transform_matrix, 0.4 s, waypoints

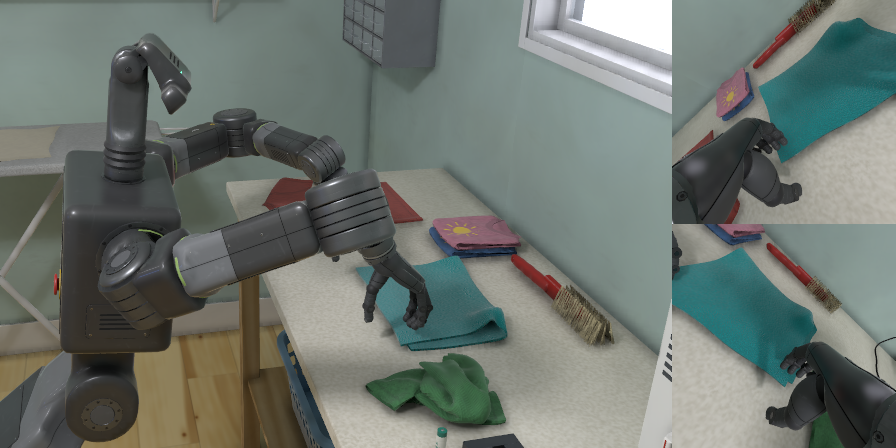R 470 -98 912, -17 0 -98, 98 0 -17, 60, tips 15 9 124, 21 84 126, 4 84 126, -13 85 121, -27 87 109. L 481 144 911, -17 0 -99, -99 1 17, 60, tips 15 -9 124, 21 -84 125, 4 -84 126, -12 -85 122, -28 -87 110. Base. Camera -1 -1268 1638, 27 87 -40, 96 -28 3
right matrix: 0.002 0.985 -0.174 0.470 1.000 -0.002 -0.004 -0.098 -0.005 -0.174 -0.985 0.912; gripper: 0.060; thumb: 0.015 0.009 0.124; index: 0.021 0.084 0.126; middle: 0.004 0.084 0.126; ring: -0.013 0.085 0.121; little: -0.027 0.087 0.109
left matrix: -0.007 -0.986 -0.167 0.481 -1.000 0.006 0.003 0.144 -0.002 0.167 -0.986 0.911; gripper: 0.060; thumb: 0.015 -0.009 0.124; index: 0.021 -0.084 0.125; middle: 0.004 -0.084 0.126; ring: -0.012 -0.085 0.122; little: -0.028 -0.087 0.110
base: 0.000 0.000 0.000

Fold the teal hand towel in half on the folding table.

right matrix: 0.002 0.985 -0.173 0.470 1.000 -0.003 -0.003 -0.098 -0.004 -0.173 -0.985 0.892; index: 0.021 0.083 0.125; middle: 0.004 0.085 0.126; little: -0.028 0.087 0.109
left matrix: -0.006 -0.986 -0.167 0.481 -1.000 0.006 0.004 0.144 -0.003 0.167 -0.986 0.891; middle: 0.004 -0.084 0.125; little: -0.028 -0.087 0.109
